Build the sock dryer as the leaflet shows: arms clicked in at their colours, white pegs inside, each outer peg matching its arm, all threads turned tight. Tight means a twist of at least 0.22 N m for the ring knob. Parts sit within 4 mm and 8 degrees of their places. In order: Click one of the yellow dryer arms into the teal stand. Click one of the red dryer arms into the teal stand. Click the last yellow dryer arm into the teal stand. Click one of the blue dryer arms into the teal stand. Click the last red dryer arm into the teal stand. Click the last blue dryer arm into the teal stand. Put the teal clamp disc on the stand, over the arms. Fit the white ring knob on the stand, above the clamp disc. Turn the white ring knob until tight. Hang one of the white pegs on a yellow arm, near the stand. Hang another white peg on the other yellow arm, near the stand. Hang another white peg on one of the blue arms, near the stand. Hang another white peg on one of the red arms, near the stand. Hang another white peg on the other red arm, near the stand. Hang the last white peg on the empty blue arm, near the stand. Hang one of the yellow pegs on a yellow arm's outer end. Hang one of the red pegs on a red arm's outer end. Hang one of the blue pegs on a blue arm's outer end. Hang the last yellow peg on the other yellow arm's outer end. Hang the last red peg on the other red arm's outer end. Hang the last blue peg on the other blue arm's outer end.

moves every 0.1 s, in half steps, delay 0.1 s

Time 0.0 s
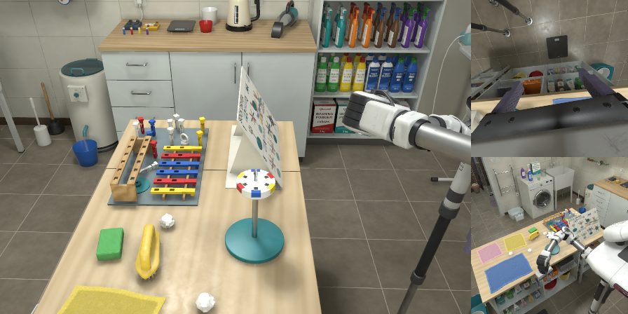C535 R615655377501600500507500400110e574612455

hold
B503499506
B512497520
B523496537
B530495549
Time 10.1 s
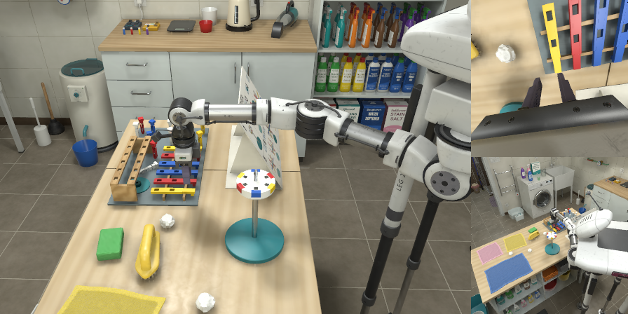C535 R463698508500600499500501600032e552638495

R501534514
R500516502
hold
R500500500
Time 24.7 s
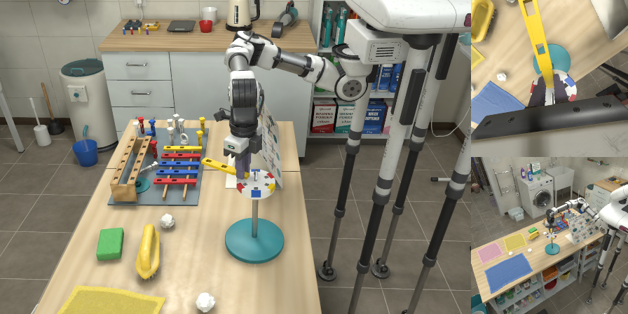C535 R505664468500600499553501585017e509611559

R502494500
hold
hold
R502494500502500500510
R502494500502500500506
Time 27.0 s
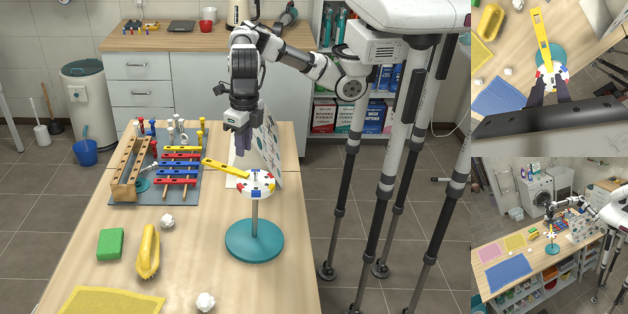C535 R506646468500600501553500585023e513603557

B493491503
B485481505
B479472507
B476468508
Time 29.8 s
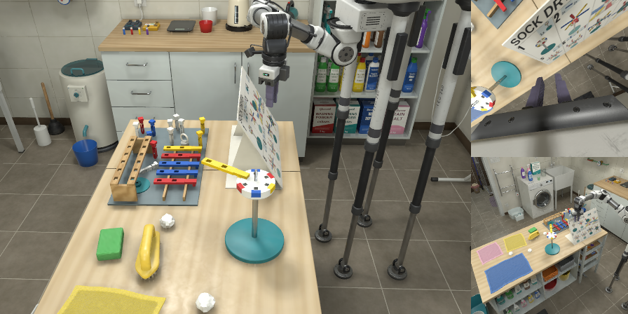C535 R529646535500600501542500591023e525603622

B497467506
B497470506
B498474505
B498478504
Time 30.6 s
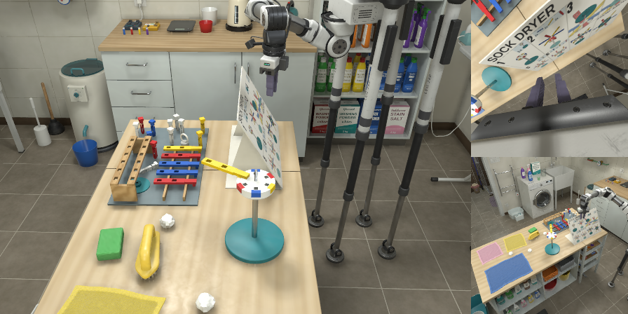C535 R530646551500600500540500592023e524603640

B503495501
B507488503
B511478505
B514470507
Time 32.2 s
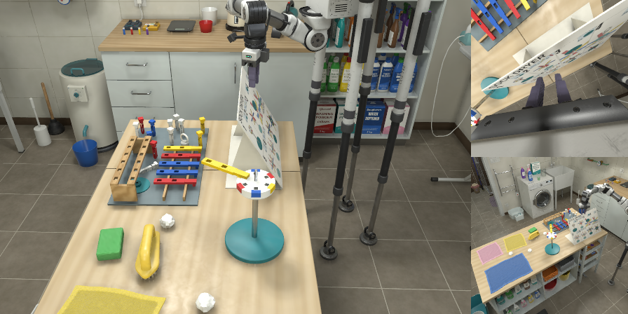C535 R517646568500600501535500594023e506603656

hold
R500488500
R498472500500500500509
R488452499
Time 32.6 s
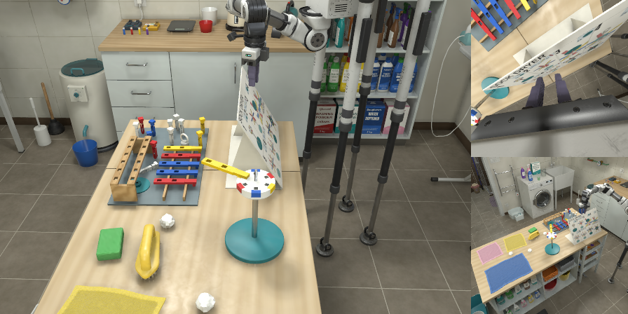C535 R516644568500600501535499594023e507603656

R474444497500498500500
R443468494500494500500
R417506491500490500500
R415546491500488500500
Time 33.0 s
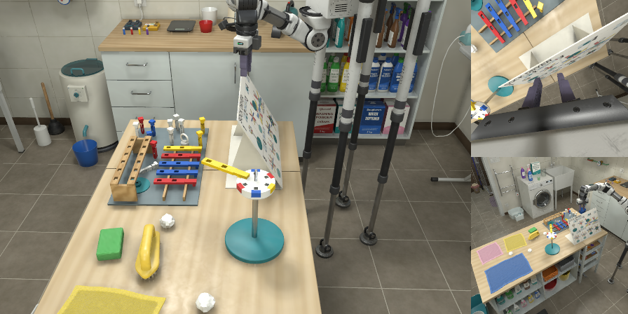C535 R507636567500600501532500595032e509600654

R424572490500488500500
R433582491500488500500
R437586493500486502500
R439590494498486502500
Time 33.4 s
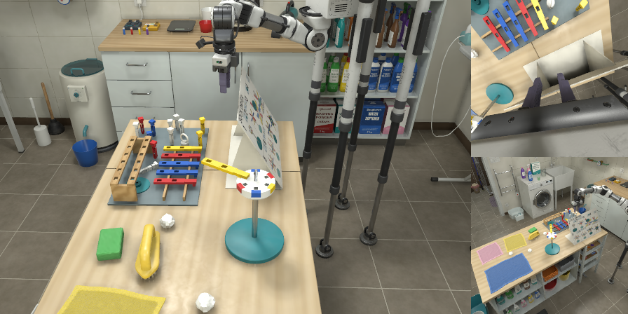C535 R491651565501600501523499597032e505609652

R443590494498486500500
R445590494500488500500
R445590494500488500500
R445592494498488502500
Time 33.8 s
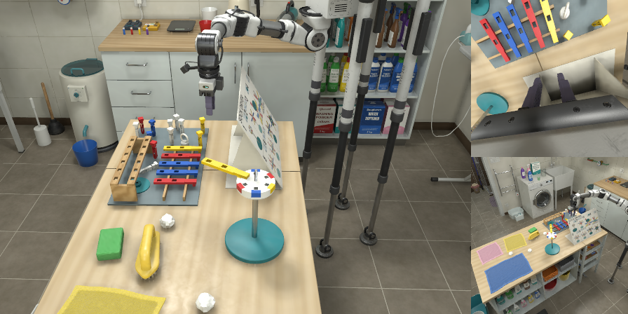C535 R479671564501600501513499599032e502619651

R447590494498488502500
R451586493500488500500
R455584495500490500500
R468576497
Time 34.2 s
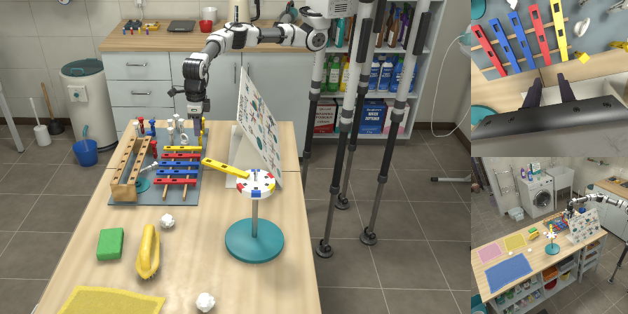C535 R468690562501600500504500600032e501630647

R484564500500498502500
R494546499
R498532498
R500516500498500500500
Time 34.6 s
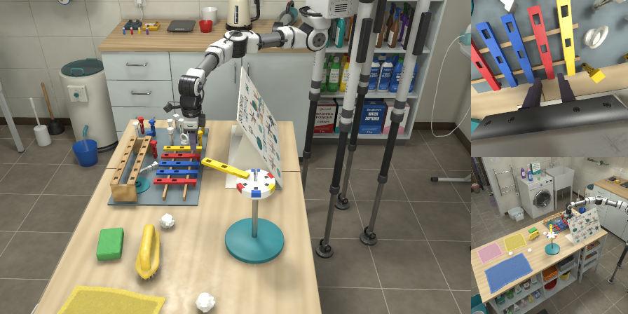C535 R464703562500600500502500600032e501638644

hold
hold
hold
R500488498
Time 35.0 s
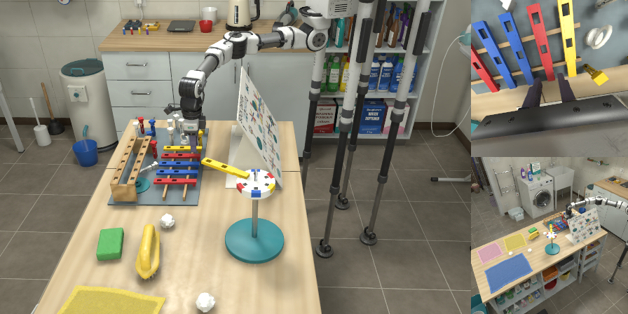C535 R464704562500600500502500600032e501639645

R500474500
R500448500
R500428500
R500418500
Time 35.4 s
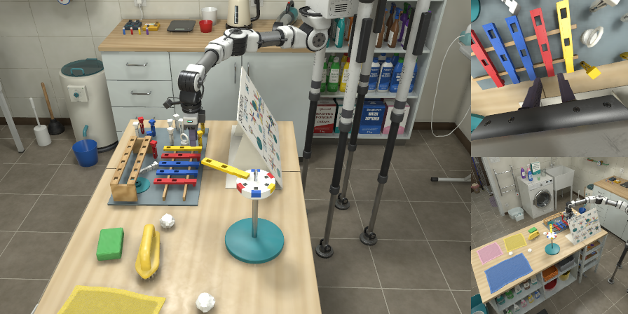C535 R464696562500600500502500600032e501636645

R500422500
R500442500
R502464500
R502484500
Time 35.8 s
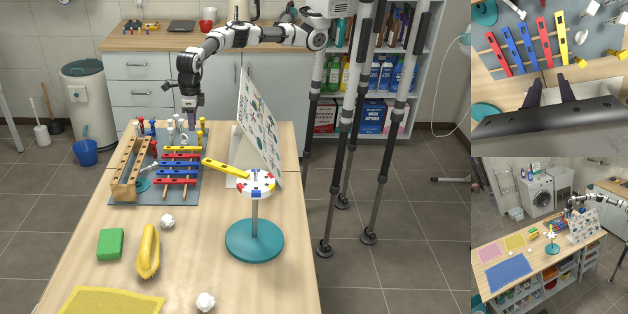C535 R464682562500600500502500600032e502628644

hold
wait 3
R500502500
hold
hold
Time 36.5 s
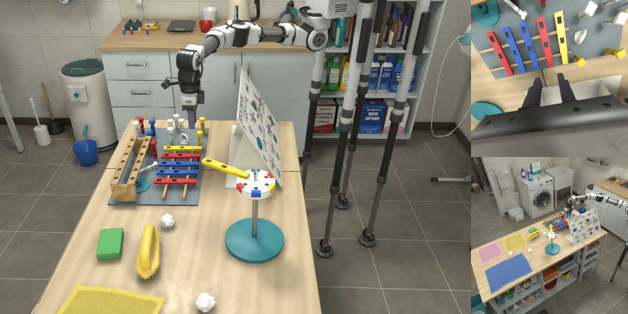C535 R464681562500600500502500600032e503628644

hold
B502502500
B507505500
R498502498 B511508500
hold
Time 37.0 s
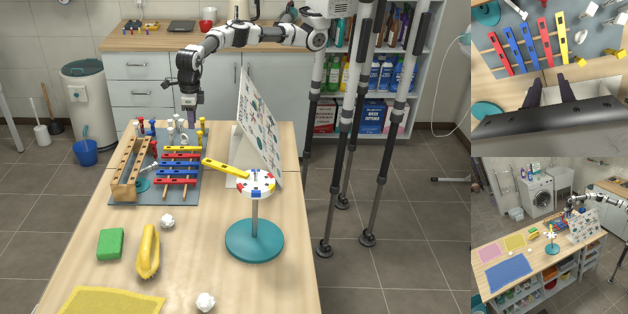C535 R464680561500600500502500600032e502628643

hold
hold
hold
hold
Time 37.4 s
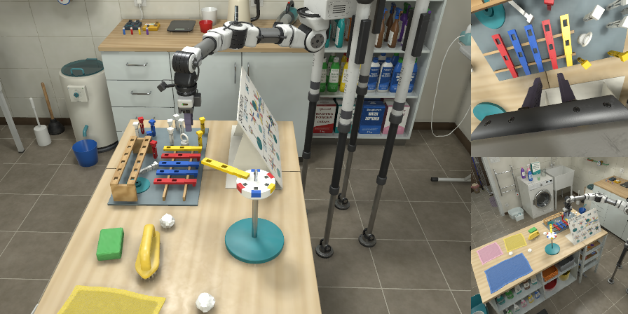C535 R462680559500600500502500600032e500628641

hold
hold
hold
hold
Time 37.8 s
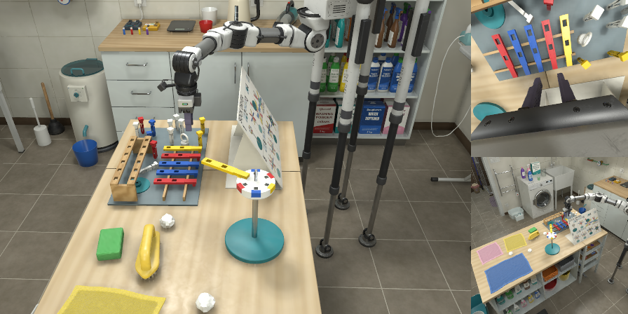C535 R462681559500600500502500600032e500628641

hold
R502510502
R504522504
R507550507
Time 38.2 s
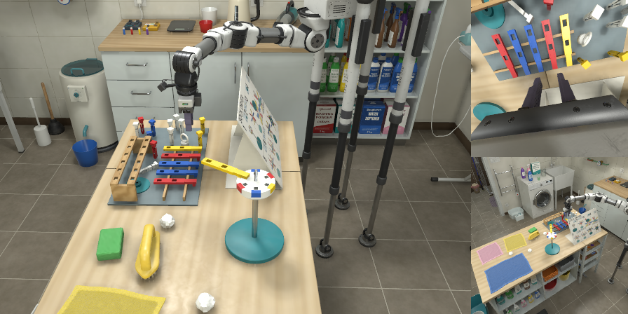C535 R462682559500600500502500600032e500628641

R509572509
R511584511
R513580511
R509560509
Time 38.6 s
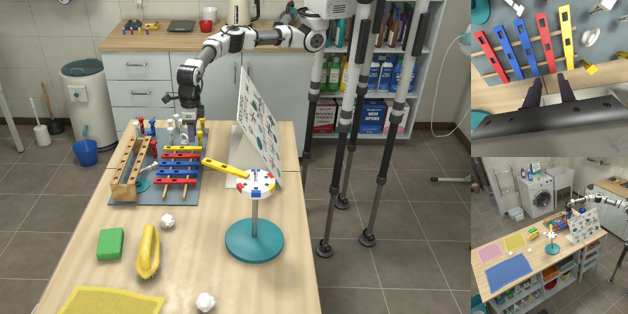C535 R464695561500600500502500600032e498634645

R505536506
R502516502
hold
hold
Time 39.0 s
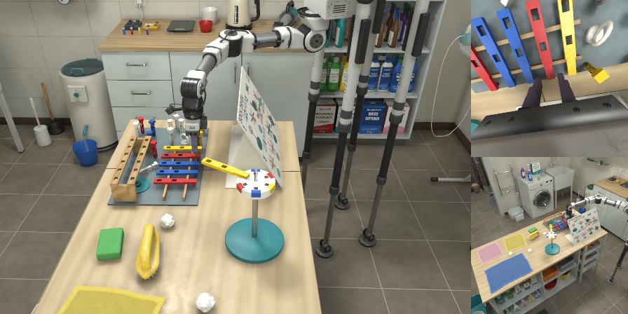C535 R466705562500600500502500600032e497638647

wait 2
R500510500
R502520500
R502528502
R500532502
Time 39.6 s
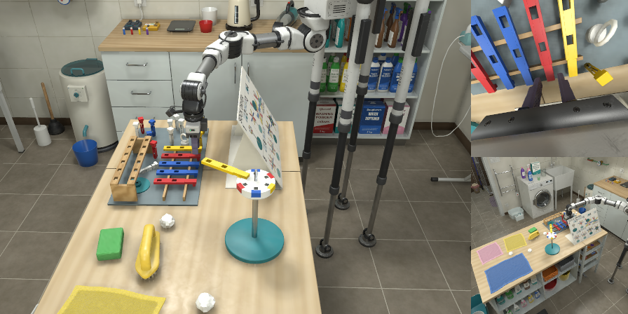C535 R466707562500600500502500600032e497639647

R498530500
R500522500
R500512500
R500504500
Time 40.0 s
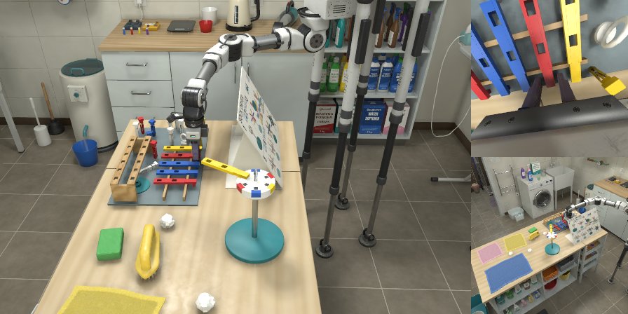C535 R466713562500600500502500600032e496642647

hold
R500500500500500500468
hold
hold
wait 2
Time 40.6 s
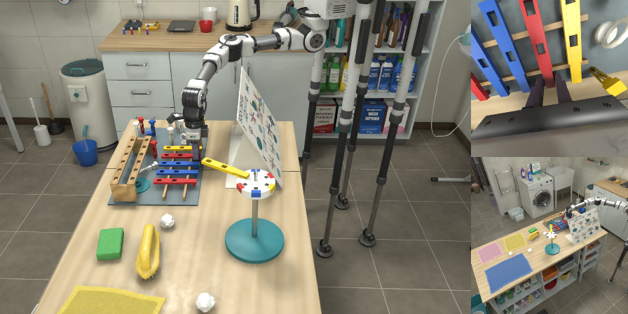C535 R466713562500600500502500600017e496642647

hold
R500498500
R500486500
R502470500
R506446499500498500500
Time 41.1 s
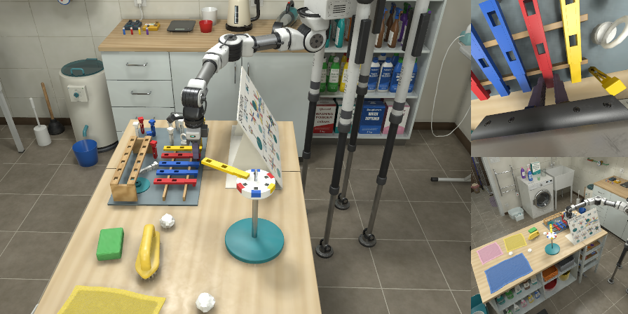C535 R466712562500600500502500600017e496642647

R512424499502494500500
R528408495502486500500
R544402493500478500500
R549402493500474500500
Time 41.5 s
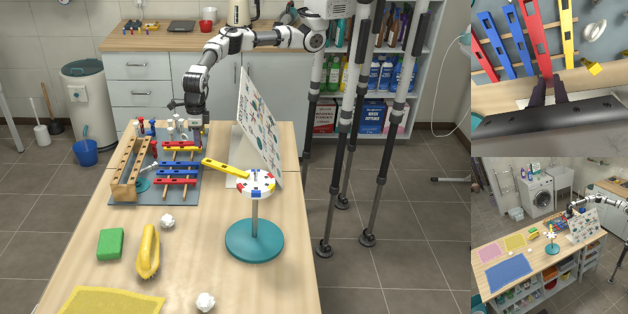C535 R469697562500600500497500600017e497634648

R551402492500474498500
R553404492500474498500
R551404492502476500500
R553402492502474500500
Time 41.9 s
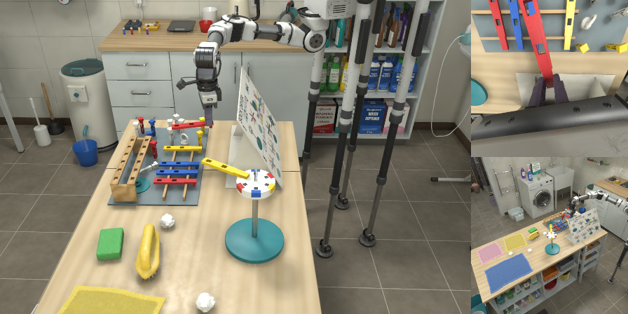C535 R480676560500600500478500597017e498623649

R553402492500472500500
R555406492500470500500
R559408490500468500500
R563410489500470500500
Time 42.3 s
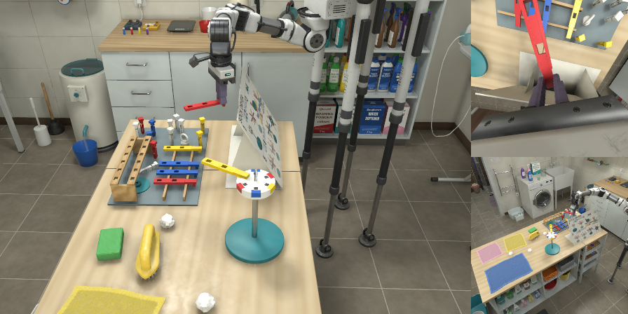C535 R492654559500600500458500591017e502612647

R567418491502476498500
R575444490502480498500
R575470488500482500500
R559488490500488500500
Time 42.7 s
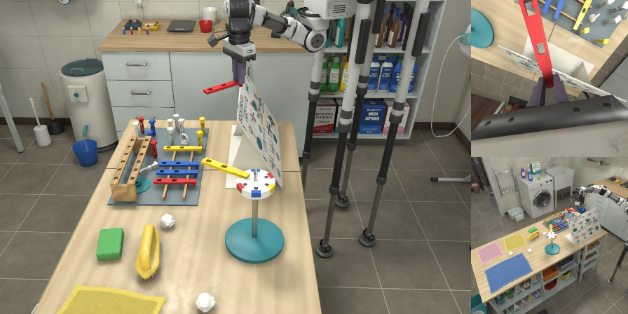C535 R507638556500600500441500581017e507604643

R538498494500492500500
R516502498
R504502500
hold
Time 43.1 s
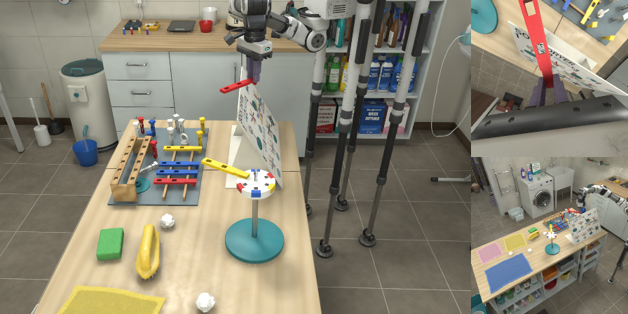C535 R516636555500600500435499576017e509603642

hold
hold
B497505499
B493513496
B488523494
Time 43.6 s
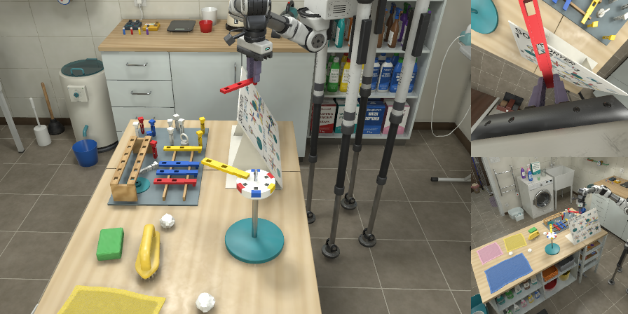C535 R516636555500600500436500577017e509603641

B484530492
B481534491
B481535490
B482534491
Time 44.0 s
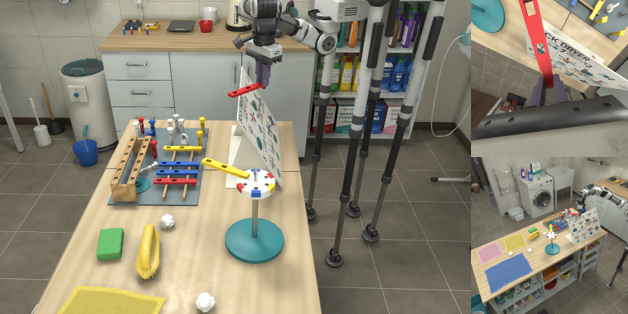C535 R522636548500600500437500578017e518603634

B484529492
B488522494
B493514496
hold
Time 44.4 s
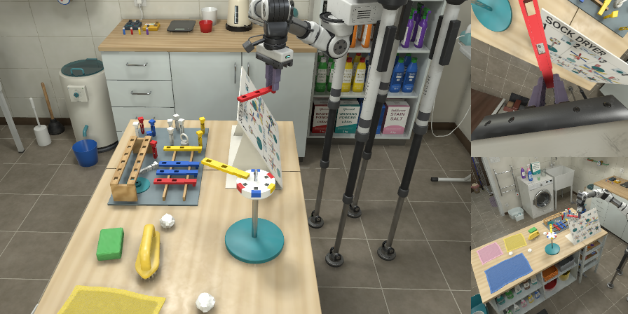C535 R530636539500600500439499580017e526603627

B500503500
B501506499
B502512497
B502518496
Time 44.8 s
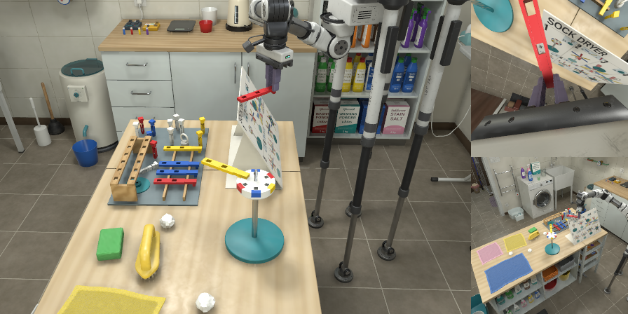C535 R529636538500600500440500580017e527603625

B502523496
B502526495
B502529494
B503533494
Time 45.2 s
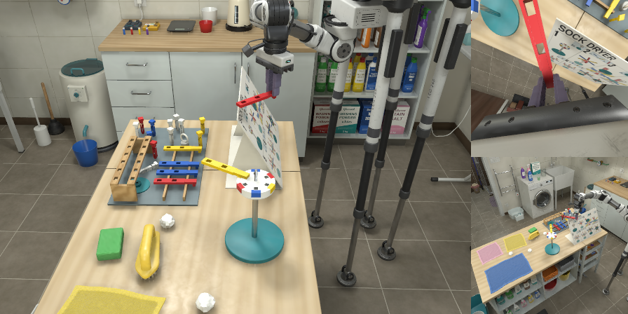C535 R529636530500600500441500581017e528603618

B503536493
B504539493
B504541492
B504542492
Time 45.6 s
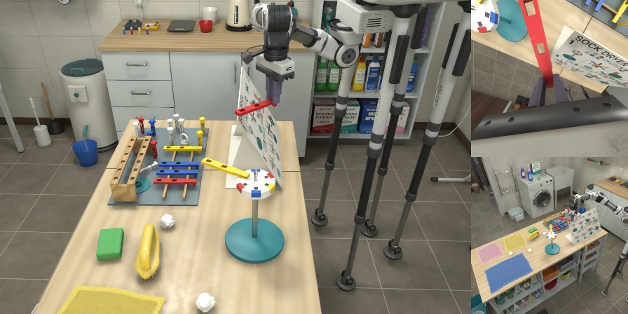C535 R528636516500600500443500582017e529603605

B504542491
B504543491
B504543492
B504543492
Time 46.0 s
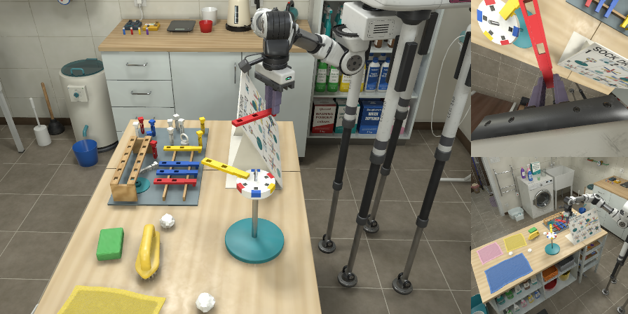C535 R526636501500600500445500583017e529603590

B504541492
B504539492
B504537493
B503535493
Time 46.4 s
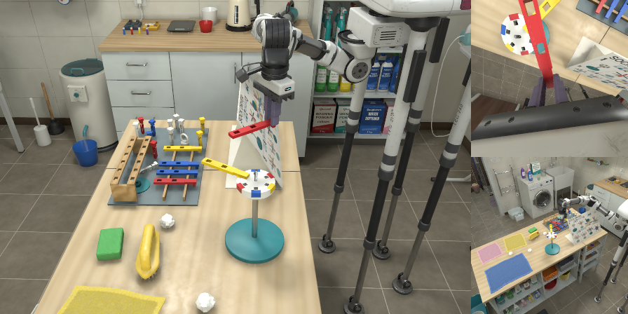C535 R524636487500600500447500585017e530603575

B503532494
B502528494
B502524495
B502519496
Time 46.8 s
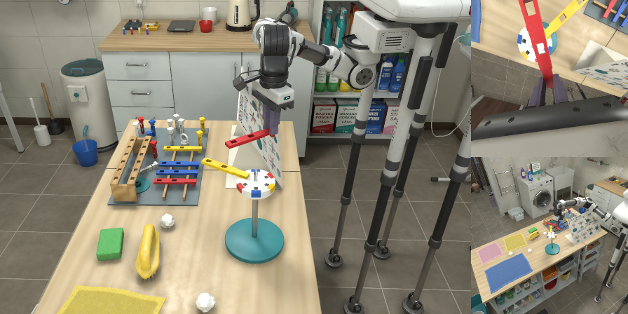C535 R523636476500600500448500586017e530603564

B502515497
B501511498
B500506499
B501504499
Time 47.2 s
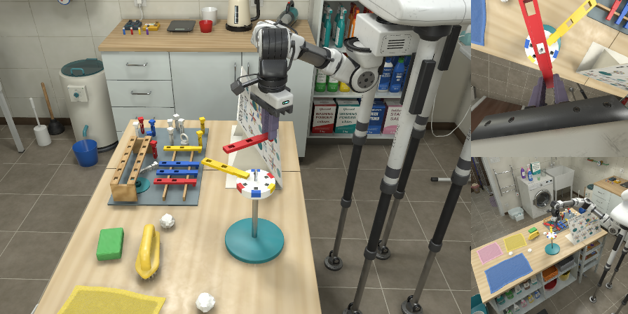C535 R522636471500600500449500586017e529603558

B506509498
B513518495
B519526493
B522531492
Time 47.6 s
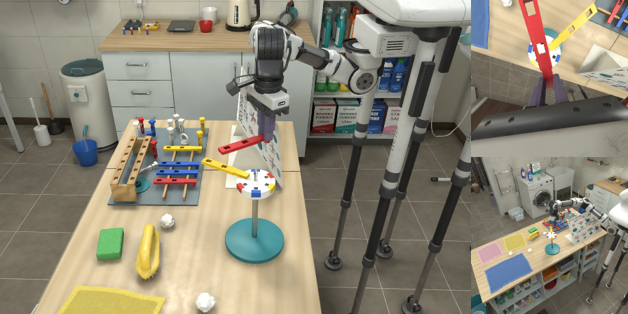C535 R518636467500600500450500587017e527603555

B522531492
B519527493
B513519495
hold
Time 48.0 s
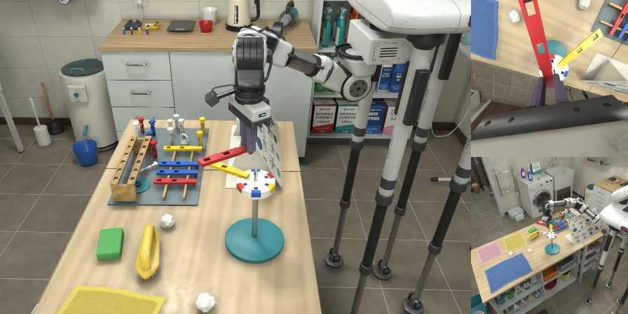C535 R507637457500600500452500588017e519603544

hold
hold
hold
hold
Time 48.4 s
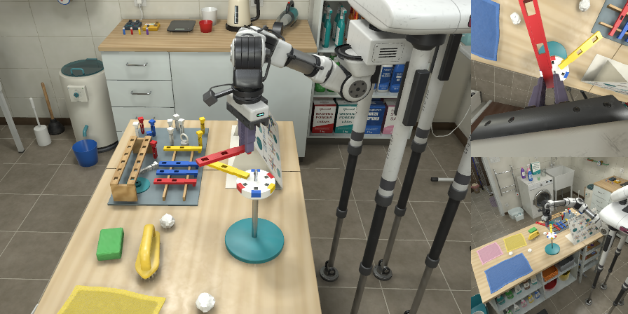C535 R507636457500600500452500588017e517603543

hold
hold
R500508502
R498522502
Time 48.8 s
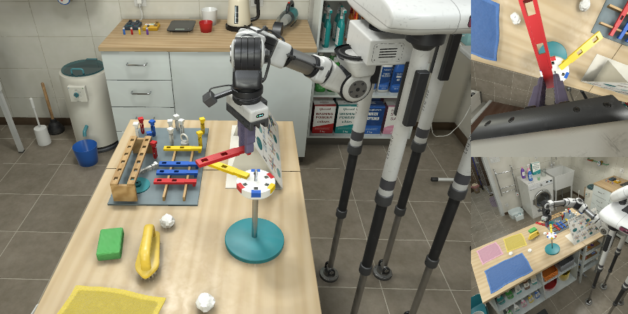C535 R507636457500600500452500588017e517603543

R496544504
R495564509
R495574509500502500500
R495572507
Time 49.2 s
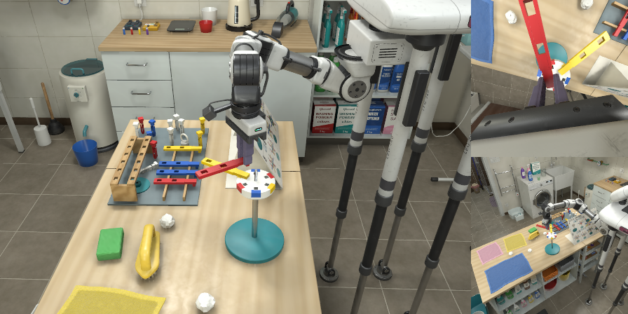C535 R506647458500600500452499588017e515607545

R497554506
R498534504
R500514502498500500500
R500504500
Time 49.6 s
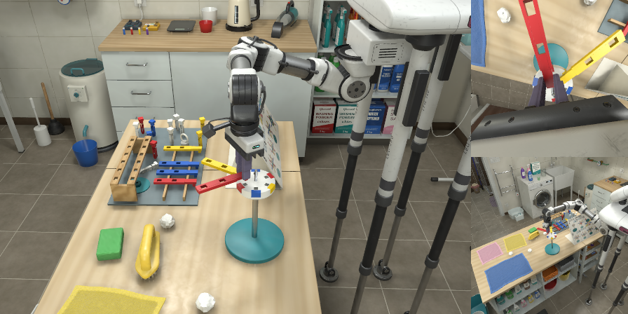C535 R505658459500600500453500588017e512612548

hold
hold
R498506500
R498514500
R498518498
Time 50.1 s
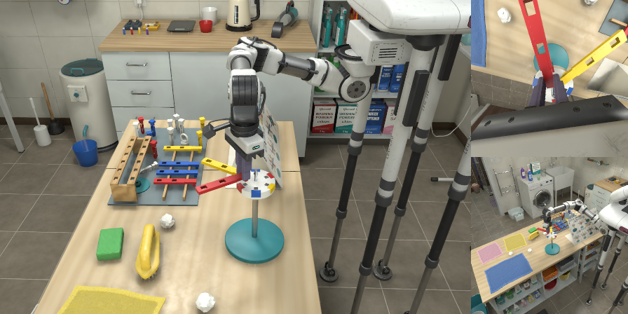C535 R505658459500600500453500588017e512612548

R500520498
R500520500
R500520500
R500520500
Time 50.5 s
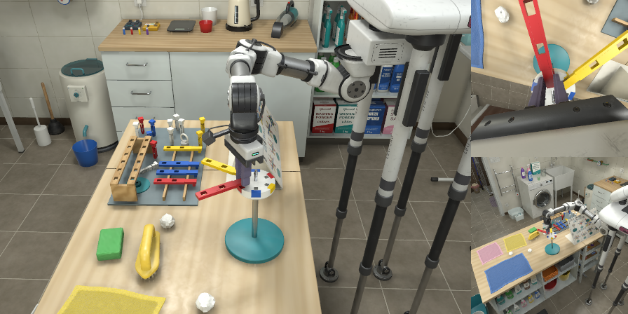C535 R505663459500600500453500588017e511614549

R500520500
R500524500
R500528500
R500522500
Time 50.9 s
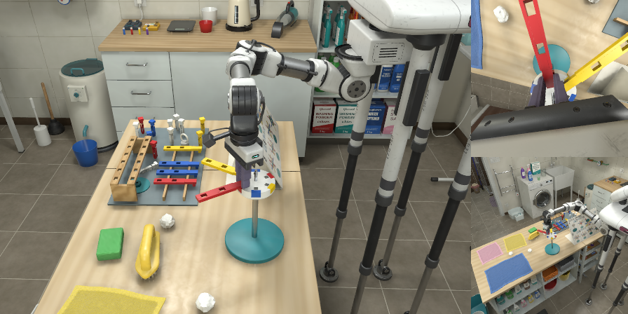C535 R505664459499600499453500588017e511615549

R500512500
R500504500
R500496500
hold
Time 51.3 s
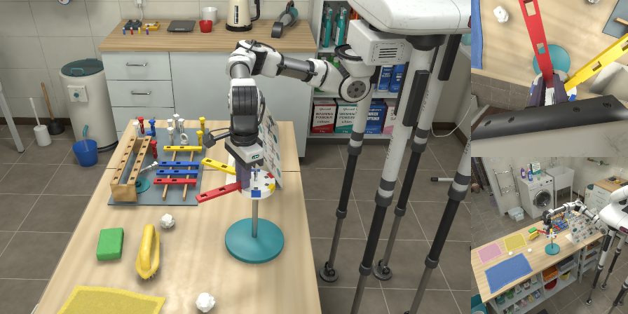C535 R505664459499600499453500588017e511615549

R500494500
hold
hold
R500494500502500500510
R500494500502500500506
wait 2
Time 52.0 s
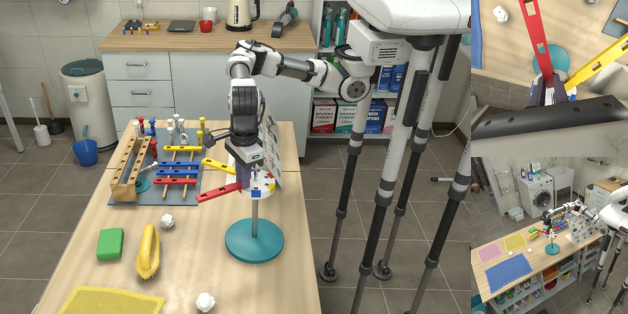C535 R505664459499600500453500588017e511615549

hold
hold
R500498500
R500490500
